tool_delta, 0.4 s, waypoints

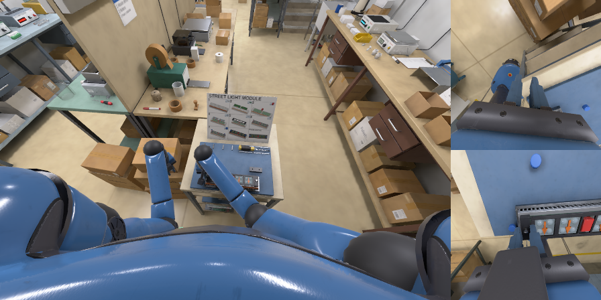R -91 755 318, 0 100 -1, 100 0 1, 19. L -297 748 339, 0 100 0, 70 0 71, 19. Base. Camera 845, 0 84 54, 100 0 0

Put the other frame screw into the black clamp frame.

R473497493500501508481 L500500500
